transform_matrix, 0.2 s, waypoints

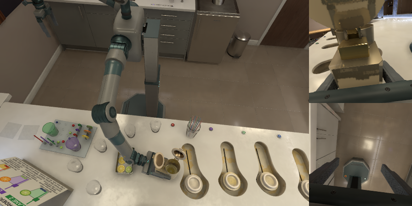R 621 1 396, 0 0 -100, 0 -100 0, 128. L -308 829 60, -95 16 -26, 16 99 0, 86. Base. Camera -222 1100 1202, 4 -55 -83, -100 -9 1
right matrix: 1.000 0.000 -0.002 0.621 0.000 -1.000 -0.002 0.001 -0.002 0.002 -1.000 0.396; gripper: 0.128
left matrix: -0.253 0.162 -0.954 -0.308 0.041 0.987 0.157 0.829 0.967 0.000 -0.256 0.060; gripper: 0.086
base: 0.000 0.000 0.000

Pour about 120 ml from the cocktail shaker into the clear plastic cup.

right matrix: 1.000 0.000 -0.001 0.621 0.000 -1.000 -0.001 0.001 -0.001 0.001 -1.000 0.396
left matrix: -0.256 0.162 -0.953 -0.308 0.041 0.987 0.157 0.829 0.966 0.001 -0.259 0.074; gripper: 0.076
